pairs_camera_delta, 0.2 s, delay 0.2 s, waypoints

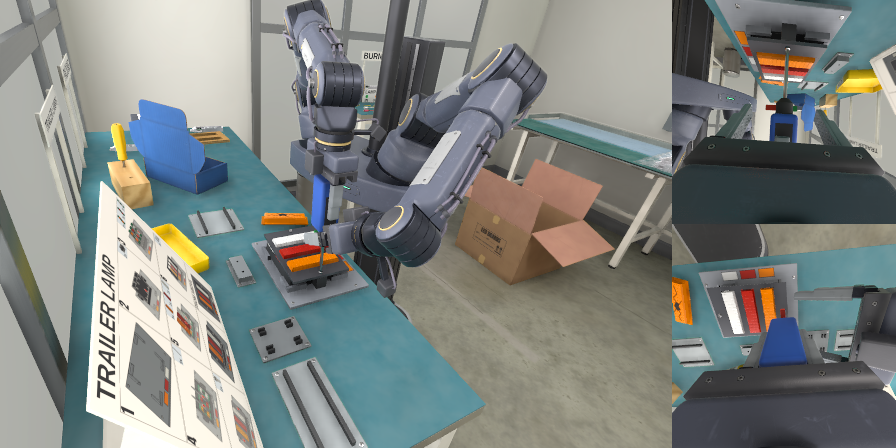R -18 -32 706, -10 86 50, 49 48 -73, 42. L -6 19 702, -47 1 88, -87 16 -47, 90. Base. Camera 525, 10 -86 -50

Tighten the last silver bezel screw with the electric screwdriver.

R: position x=+2 y=-17 z=-10 rotation rx=+0.1 ry=+0.2 rz=+0.2 grip=-10 | L: position x=+0 y=+0 z=+0 rotation rx=-0.4 ry=+0.2 rz=-0.4 | base forward=+0 left=+0 turn_left=+0.0
